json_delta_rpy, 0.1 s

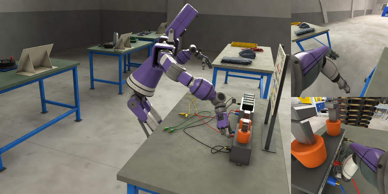R 483 -641 45, 47 -4 -88, -28 -95 -11, 5, tips 18 33 106, 18 60 108, 7 45 63, -10 43 55. L 438 412 179, 35 -35 -87, -71 -70 0, 96, tips 15 12 123, 21 -106 124, 4 -106 125, -13 -107 122. Base. Camera 161 -1958 739, -12 93 -35, 99 13 3

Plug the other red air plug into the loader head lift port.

{"right": {"position": {"x": -4.4, "y": 2.9, "z": 11.7}, "rotation": {"roll": 0.0, "pitch": 0.0, "yaw": 1.0}, "grip": 0.09, "thumb": {"thumb_x": -0.1, "thumb_y": -1.4, "thumb_z": 0.2}, "index": {"index_x": -0.5, "index_y": 2.8, "index_z": 0.4}}}
